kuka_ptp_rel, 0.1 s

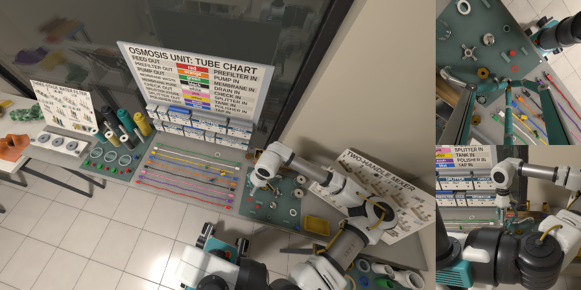R joints 97 37 -88 115 -86 92 144, 408 -51 92, -1 1 -100, -41 91 1, 5, tips 0 -8 199, 9 5 199, -8 5 199. Torso joints 309. Base. Camera 100 18 972, 47 19 -86, 36 -93 0

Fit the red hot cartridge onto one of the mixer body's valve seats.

PTP_REL {A1 0.09, A2 -0.61, A3 0.34, A4 -4.01, A5 0.31, A6 0.16, A7 0.37}
GRIP(10.0)
